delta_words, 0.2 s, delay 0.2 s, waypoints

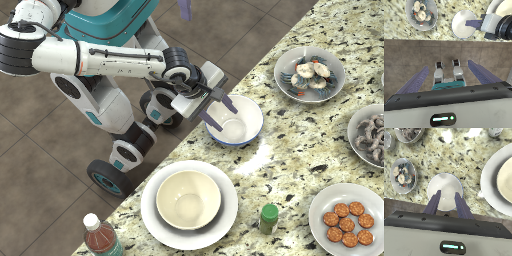R 19 1088 705, 39 91 9, -67 35 -65, 45. L -25 879 907, 0 100 0, -51 0 -86, 128. Camera 1188, -5 85 53, 100 5 0

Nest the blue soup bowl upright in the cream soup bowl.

R left 28 down 8 near 20 L right 0
